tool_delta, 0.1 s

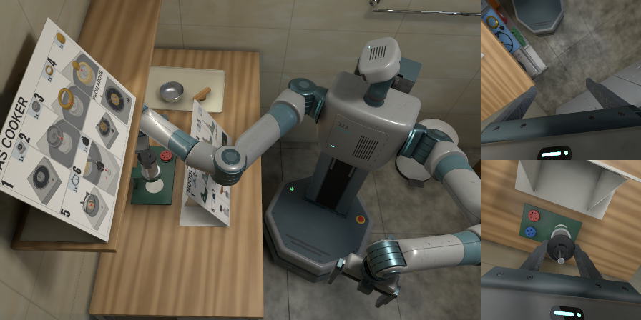R -292 1284 838, 0 100 0, 16 0 -99, 65. L 361 1158 328, 0 100 0, 89 0 -45, 128. Base. Camera 1505, 3 84 54, 100 -4 0

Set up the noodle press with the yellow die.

R500500500500500501492 L500500500500500500500 B500500500
